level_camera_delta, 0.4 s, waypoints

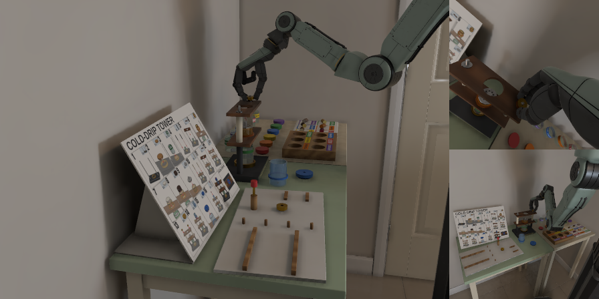R 83 285 1509, 0 100 0, -99 0 17, 18, tips 17 37 148, 32 74 150, 8 74 149, -13 49 72. Base. Camera 529, 0 30 95, 100 1 0

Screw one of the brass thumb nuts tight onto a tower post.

R499499500501568500485t506521493i497488496m500491497r500502496 B500500500
